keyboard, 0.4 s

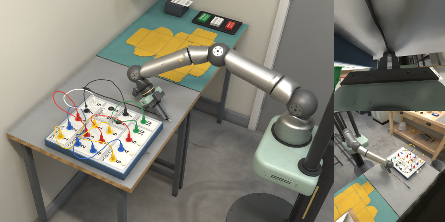R 59 1268 1382, 58 72 -38, 54 0 84, 11. Camera 1284, 4 67 74, 100 -6 0

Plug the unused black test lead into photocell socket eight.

> d18 r33 w9 j1 x11
